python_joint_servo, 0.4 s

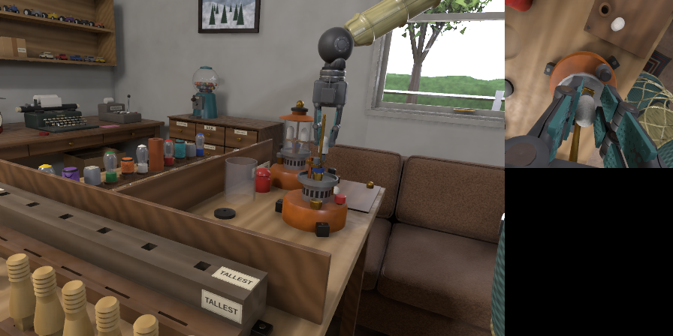R joints 153 20 36 116 -37 -57 117, 610 -74 210, -1 1 -100, -93 -38 0, 24. Torso joints 506. Camera 170 702 358, 64 -72 -27, -73 -68 5
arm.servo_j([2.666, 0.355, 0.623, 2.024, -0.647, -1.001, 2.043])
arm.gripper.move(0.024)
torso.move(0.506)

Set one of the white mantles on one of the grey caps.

arm.servo_j([2.655, 0.345, 0.610, 2.037, -0.656, -0.970, 2.048])
arm.gripper.move(0.021)
